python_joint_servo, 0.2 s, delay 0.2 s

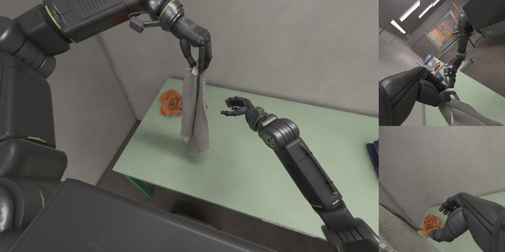R joints 26 30 -39 117 31 -44 86, 522 4 1180, 13 90 -42, 99 -14 0, 44, tips 12 11 104, 18 68 105, 3 68 105, -10 69 102, -24 70 92. L joints 102 49 -87 95 141 -70 -56, 469 100 1352, -5 -26 -97, 16 95 -26, 2, tips 15 -29 106, 18 -44 106, 4 -43 106, -11 -39 103, -23 -40 92. Torso joints 925. Base. Head 17 54. Camera 124 22 1585, 55 17 -81, 29 -96 0
right.servo_j([0.454, 0.524, -0.683, 2.036, 0.540, -0.770, 1.500])
right.gripper.move(0.044)
right.move_thumb(0.012, 0.011, 0.104)
right.move_index(0.018, 0.068, 0.105)
right.move_middle(0.003, 0.068, 0.105)
right.move_ring(-0.010, 0.069, 0.102)
right.move_little(-0.024, 0.070, 0.092)
left.servo_j([1.786, 0.858, -1.513, 1.658, 2.465, -1.224, -0.972])
left.gripper.move(0.002)
left.move_thumb(0.015, -0.029, 0.106)
left.move_index(0.018, -0.044, 0.106)
left.move_middle(0.004, -0.043, 0.106)
left.move_ring(-0.011, -0.039, 0.103)
left.move_little(-0.023, -0.040, 0.092)
torso.move(0.925)
base.move(0.000, 0.000, 0.000)
head.move(0.299, 0.948)

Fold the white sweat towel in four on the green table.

right.servo_j([0.394, 0.384, -0.668, 2.013, 0.327, -0.811, 1.578])
right.move_thumb(0.013, 0.011, 0.104)
right.move_ring(-0.010, 0.068, 0.102)
right.move_little(-0.023, 0.071, 0.091)
left.gripper.move(0.000)
left.move_thumb(0.019, -0.071, 0.080)
left.move_index(0.015, -0.019, 0.093)
left.move_middle(0.004, -0.029, 0.098)
left.move_ring(-0.010, -0.038, 0.102)
